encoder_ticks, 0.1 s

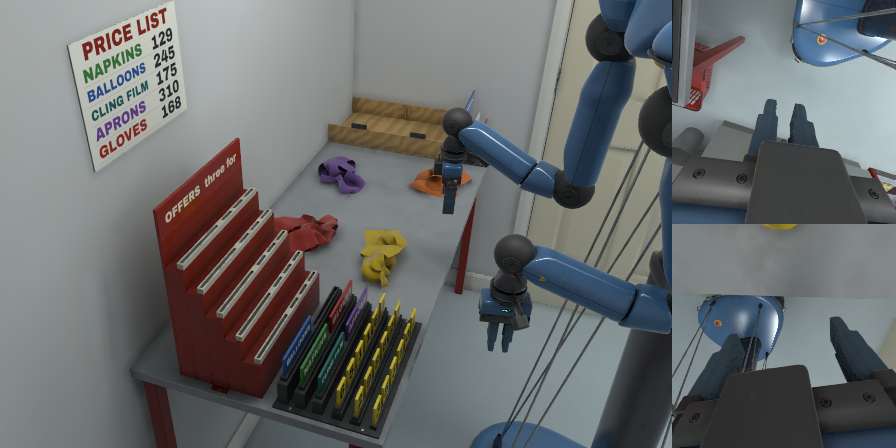R joints 24 -4 118 0 -114 -23, 372 -341 212, 0 0 -100, 0 -100 0, 94. L joints -15 -25 129 0 -104 -75, 273 165 176, -1 0 -100, -100 0 1, 18. Torso joints 845. Base. Camera 480 1189 1097, 11 -83 -54, -99 -13 1
2316,2003,3393,2049,748,1781,94,1879,1768,3513,2048,861,1194,18,845,0,0,2048

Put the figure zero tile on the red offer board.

2315,2002,3395,2049,748,1782,94,1881,1766,3514,2049,862,1192,18,845,34,-10,2013
